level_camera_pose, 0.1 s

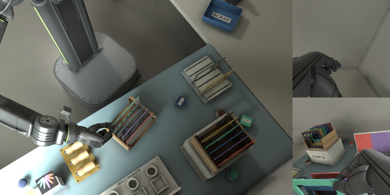R -122 878 232, 60 54 58, 68 4 -74, 0, tips 13 34 105, 14 45 106, 6 37 56, -8 35 51, -18 34 46. L 217 616 662, 46 50 -73, -85 2 -52, 81, tips 13 10 103, 18 -89 104, 3 -89 105, -11 -90 102, -24 -88 86. Base. Camera 1030, -1 94 35, 100 1 0
R469720308560554558568504426000t500500500i500500500m500500500r500500500l500500500 L554654415546550427415502448081t500500500i500500500m500500500r500500500l500500500 B500500500

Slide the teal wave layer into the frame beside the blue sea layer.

R470720309557562554568502426000t501506498i501494498m500500501 L554654416546550427415502448081
